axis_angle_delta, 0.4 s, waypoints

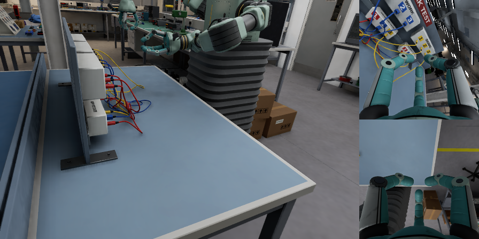R 497 -293 230, 0 0 -100, -50 -87 0, 26, tips 0 -21 132, 18 11 132, -18 10 133. L 529 106 215, 99 -13 -10, 10 -2 100, 25, tips 0 21 147, 18 -10 147, -18 -10 147. Base. Camera 839 1050 384, -42 -79 -46, -90 43 8

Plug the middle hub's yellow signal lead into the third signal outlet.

right position: 0.0 -0.1 0.0; rotation: 0.68 -0.48 -0.55 0.1; gripper: 2.6; thumb: 0.0 0.0 0.0; index: 0.0 0.0 0.0; middle: 0.0 0.0 0.0
left position: -0.1 0.1 0.0; rotation: 0.35 0.11 0.93 0.2; gripper: 2.5; thumb: 0.0 0.1 -0.1; index: 0.0 0.0 0.0; middle: 0.0 0.1 -0.1
base: 0.0 0.0 0.0
